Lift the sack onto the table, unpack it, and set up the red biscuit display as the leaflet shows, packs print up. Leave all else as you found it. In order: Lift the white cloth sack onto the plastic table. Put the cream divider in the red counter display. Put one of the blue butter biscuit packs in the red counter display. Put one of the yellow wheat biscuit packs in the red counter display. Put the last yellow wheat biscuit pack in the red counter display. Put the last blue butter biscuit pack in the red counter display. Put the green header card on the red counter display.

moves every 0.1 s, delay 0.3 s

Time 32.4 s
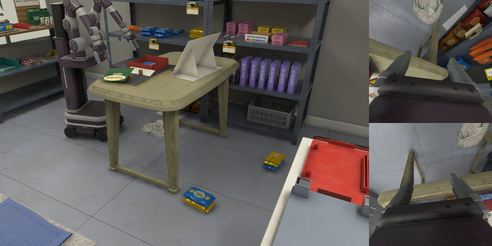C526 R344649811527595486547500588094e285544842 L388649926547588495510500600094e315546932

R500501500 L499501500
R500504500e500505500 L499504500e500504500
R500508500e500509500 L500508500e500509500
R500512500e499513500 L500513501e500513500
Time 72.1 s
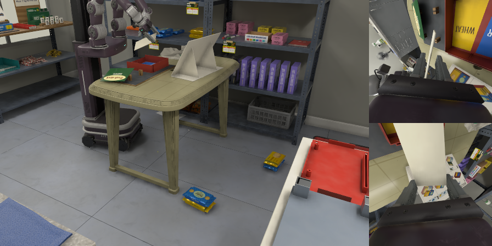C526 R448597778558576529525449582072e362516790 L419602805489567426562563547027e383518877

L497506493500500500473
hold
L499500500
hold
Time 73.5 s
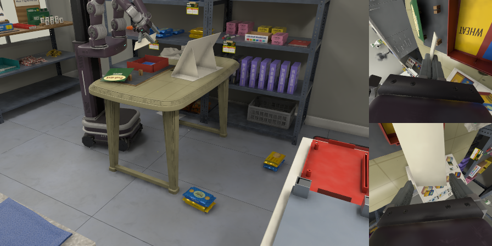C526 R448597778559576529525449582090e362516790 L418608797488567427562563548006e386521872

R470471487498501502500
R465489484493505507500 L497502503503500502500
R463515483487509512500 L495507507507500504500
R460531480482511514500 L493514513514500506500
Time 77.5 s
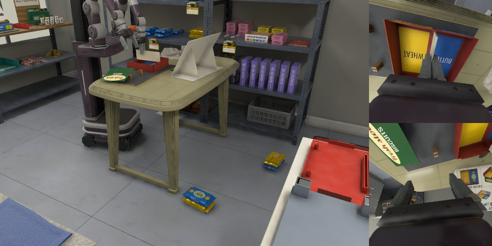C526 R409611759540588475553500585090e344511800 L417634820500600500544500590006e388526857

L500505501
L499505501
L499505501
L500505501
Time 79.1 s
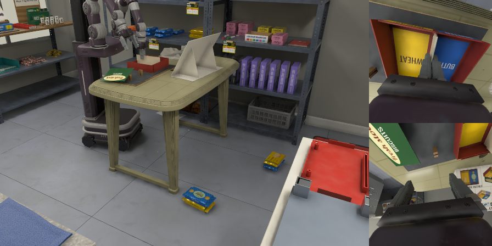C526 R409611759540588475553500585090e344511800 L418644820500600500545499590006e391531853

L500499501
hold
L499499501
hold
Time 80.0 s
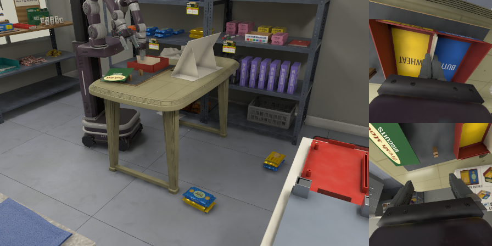C526 R409611759540588475553500585090e344511800 L418645820500600500545500590006e391532852

L499502501500500499514
hold
hold
hold
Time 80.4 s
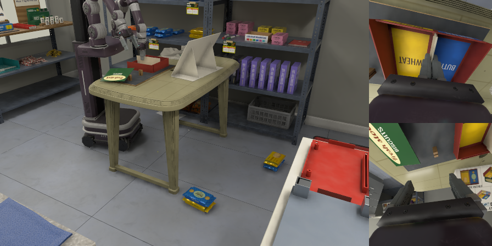C526 R409611759540588475553500585090e344511800 L418645820500600501545500590006e392532852

R500499503500499500500 L500498501
R505501511500496500500 L500494501
R510504521500492500484 L500489501
R515506531500488500500 L500479501
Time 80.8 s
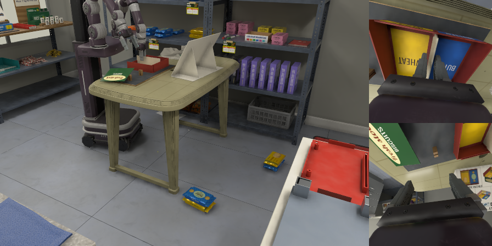C526 R409611759540588475553500585090e344511800 L417646820500600501545499590020e392532852

R518508538500486500500 L500472503
R516507537500487500500 L503472509499499500500
R512505530500489499500 L508476518498498498500
R507503519501493499500 L516481532496497496500
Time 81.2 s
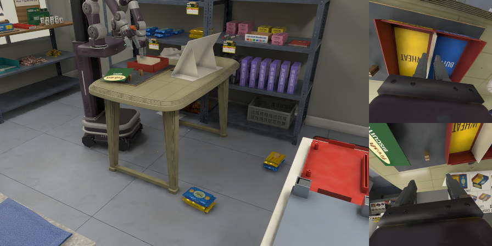C526 R414613768542588480541501591074e345511799 L418639820501600500545499590020e390529854

L521485545495495494516
L522486552495493493500
L521486553495492491539
L520487554496492490500
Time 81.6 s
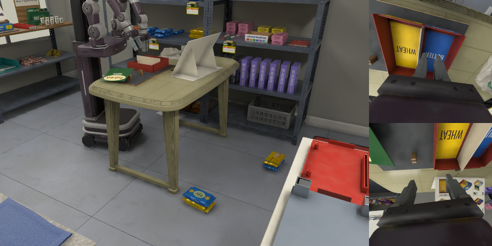C526 R418615778545588486529500596074e348512799 L423629830505600496541502591021e387522864

L519487555497491489500
L518486556498490488500
L517486558499489487500
L515486558500489487500
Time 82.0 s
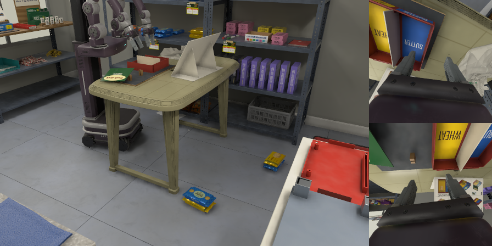C526 R419616779545588487529500596074e348512799 L430624850517598489532505594074e381516880

L513487554502489487500
L510491542502491490500
L506494529502495493500
L504497517
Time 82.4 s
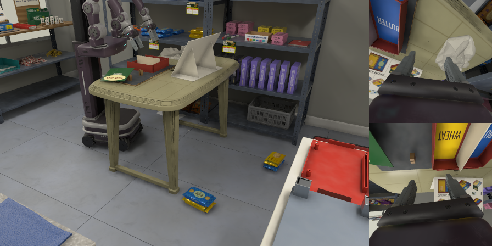C526 R419615779545588487529500596074e349512799 L438618877538592490517503599074e372513891

L501499508501499499500
hold
hold
hold
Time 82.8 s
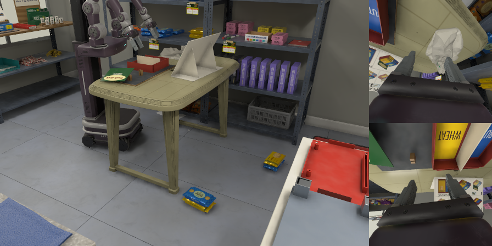C526 R418615779545588487529500596074e348512799 L440616887547588495510500599074e367513893

hold
L500500500
R500500499
hold
L500500500
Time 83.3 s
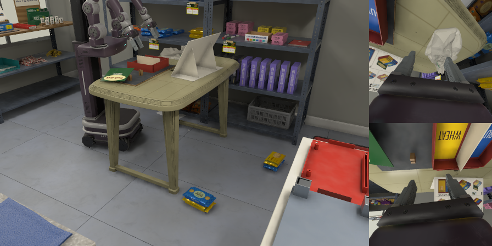C526 R418615779545588487529500596074e348512799 L440616887547588495510500599074e367513893

hold
hold
B499499501
B496498504
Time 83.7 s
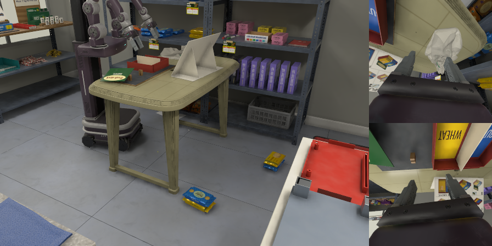C526 R419616778545588487529500596074e349512799 L440616887547588495510500599074e367513893

R499499500 B493495509
B489492515
B484489520
B480486524
B476483529
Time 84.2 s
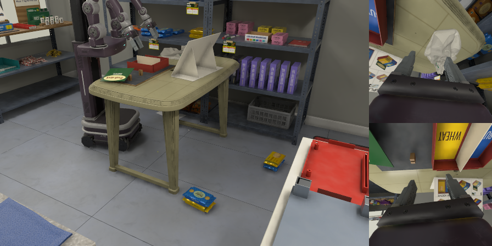C526 R418616779545588487528500596074e348512798 L438616888547588496509500600074e365513893

B473481533
B470478538
B467476542
B463473547
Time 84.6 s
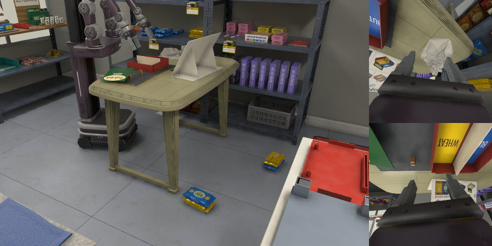C526 R414616780546588490522500598074e342512795 L428616890547588499503500600074e353513891

B460471551
B457468554
B455466557
B453465560
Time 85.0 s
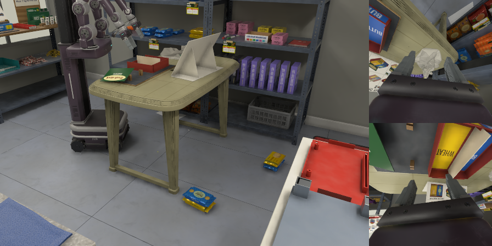C526 R406616783547588496508500600074e333512789 L404616894546588505489500599074e332513885

B451463563
B448461566
B446459569
B445458571
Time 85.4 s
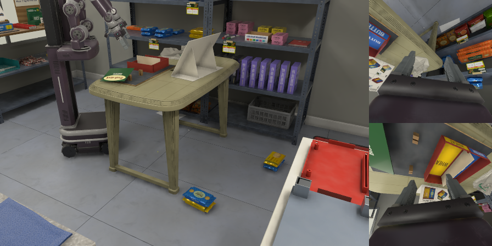C526 R395615785547588504491500600074e322512778 L374616894545588513472500596074e304513872

B444457571
B442455574
B442455575
B441455576
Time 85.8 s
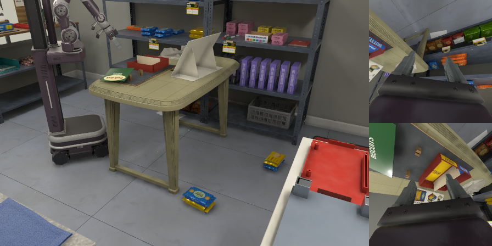C526 R381615785545588514470500596074e312512763 L338616887542588522453500588074e275513851

B441455575
B441454576
B442454576
B442455575
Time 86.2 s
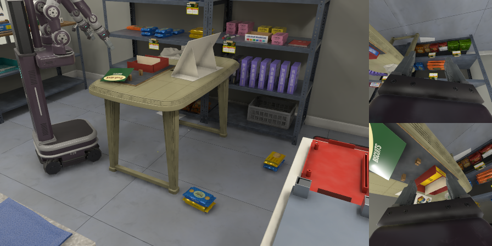C526 R367615781541588524450500586074e304512744 L302616871535588531434500575074e248513822

B441455575
B443456572
B445457571
B446459570
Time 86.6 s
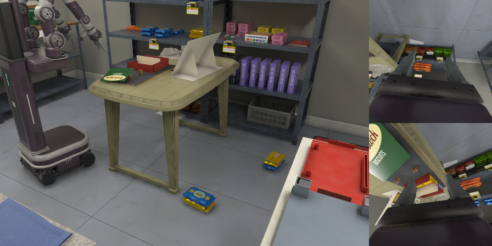C526 R354615774534588532431500572074e301512723 L270616847527588538418500558074e229513786

B447460569
B449461565
B451463562
B453465559
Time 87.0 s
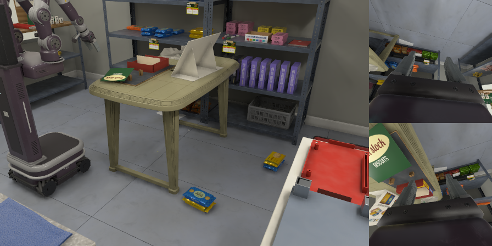C526 R343615765526588539417500556074e303512704 L245616817518588543408500539074e218513750

B455467557
B458469553
B461471549
B464474545
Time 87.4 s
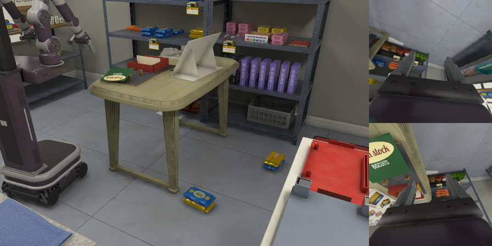C526 R335615755518588543408500539074e307512688 L229616788510588546402500520074e216513716

B467476541
B471479537
B475482532
B478484528
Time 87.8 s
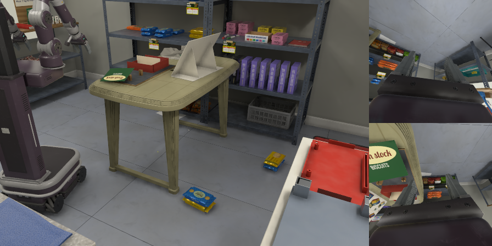C526 R331615747512588545403500526074e313512675 L222616765503588547400500507074e218513690

B481487523
B485490518
B490493513
B494496508
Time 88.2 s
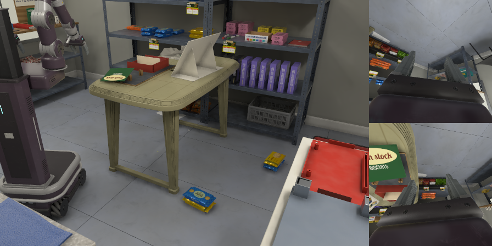C526 R328615740507588546401500514074e318512668 L218616745498588547400500495074e222513673

B497498503
B498497501
B497494500
B495491500
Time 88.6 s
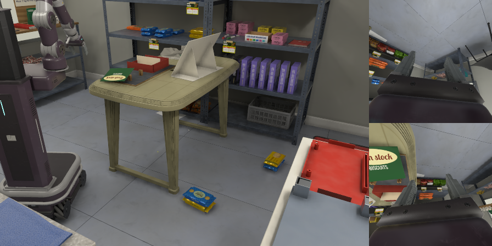C526 R328615737505588547401500510074e320512665 L217616738496588547400500491074e224513666

B492487501
B489482501
B487478501
B485474502
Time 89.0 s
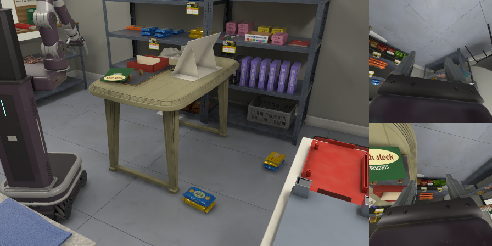C526 R330616736505588547401500510074e323512664 L219616737496588547400500491074e227513664

B483471502
B481467502
B479464502
B477460502
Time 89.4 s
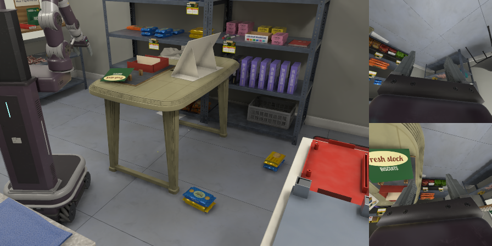C526 R338616731505588547400500510074e332512658 L227616731496588547400500490074e236513658

B475457503
B473454503
B471451503
B469448503
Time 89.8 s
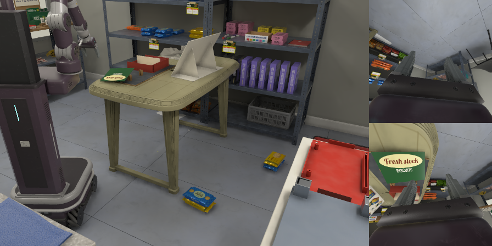C526 R351616724504588547400500509074e347512650 L240616723495588547401500490074e251513649

B469447504
B468445504
B466442503
B465440503
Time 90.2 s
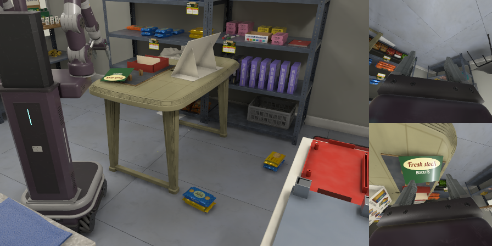C526 R374616711504588547400500508074e369512638 L263616709495588547401500489074e273513636

B464438504
B463438504
B463437504
B463436504
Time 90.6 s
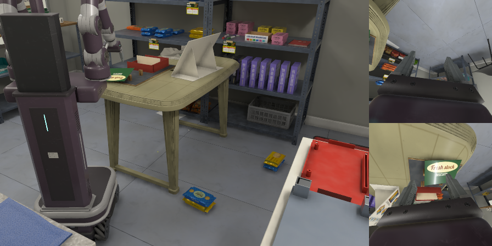C526 R398616697503588547400500507074e394512624 L287616694494588546401500488074e298513622

B462434504
B462435504
B462436504
B462435504
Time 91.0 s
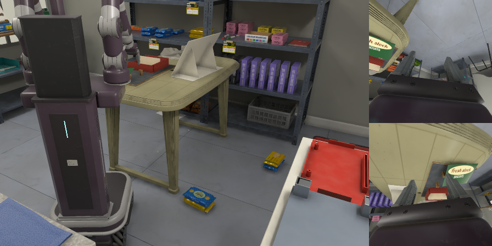C526 R425615682503588547400500506074e421512609 L314616678494588546401500487074e325513606

B463435504
B463437504
B463438504
B464439504
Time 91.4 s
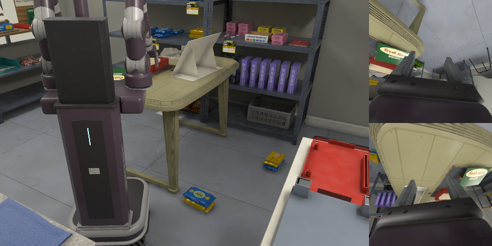C526 R453615668502588547400500505074e450512595 L342616662493588546401500485074e354513590

B466441504
B467444504
B468445504
B470447503
